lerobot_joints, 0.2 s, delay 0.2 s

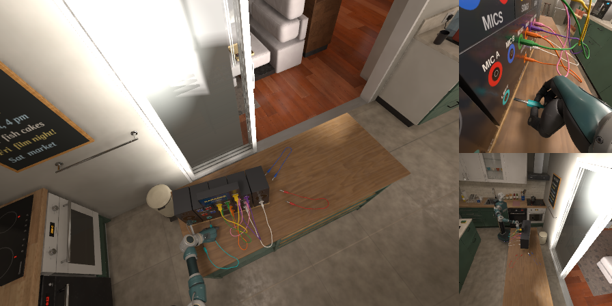R joints 83 35 -100 71 -137 70 -49, 741 -247 896, 42 15 -90, 33 -94 0, 2, tips 18 34 107, 18 57 108, 6 45 63, -10 43 56, -22 42 51. Torso joints 686. Base. Camera 527 -599 2213, 49 23 -84, 21 -97 -14
{"j1.pos": 83.2, "j2.pos": 35.2, "j3.pos": -99.9, "j4.pos": 70.6, "j5.pos": -137.3, "j6.pos": 69.8, "j7.pos": -49.4, "grip.pos": 2, "thumb_x.pos": 17.6, "thumb_y.pos": 33.6, "thumb_z.pos": 106.5, "index_x.pos": 18.3, "index_y.pos": 56.9, "index_z.pos": 108.4, "middle_x.pos": 6.4, "middle_y.pos": 45.0, "middle_z.pos": 62.5, "ring_x.pos": -9.9, "ring_y.pos": 42.8, "ring_z.pos": 55.6, "little_x.pos": -21.9, "little_y.pos": 42.1, "little_z.pos": 50.6, "t1.pos": 686.5, "forward.pos": 0.0, "left.pos": 0.0, "turn_left.pos": 0.0}

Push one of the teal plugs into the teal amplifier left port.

{"j1.pos": 83.1, "j2.pos": 33.7, "j3.pos": -99.7, "j4.pos": 68.5, "j5.pos": -136.9, "j6.pos": 69.9, "j7.pos": -49.7, "grip.pos": 0, "thumb_x.pos": 18.0, "thumb_y.pos": 41.1, "thumb_z.pos": 102.9, "index_x.pos": 19.7, "index_y.pos": 48.7, "index_z.pos": 104.0, "middle_x.pos": 6.4, "middle_y.pos": 45.0, "middle_z.pos": 62.4, "ring_x.pos": -10.0, "ring_y.pos": 43.1, "ring_z.pos": 55.4, "little_x.pos": -21.5, "little_y.pos": 42.1, "little_z.pos": 50.6, "t1.pos": 686.5, "forward.pos": 0.1, "left.pos": -0.3, "turn_left.pos": 0.0}
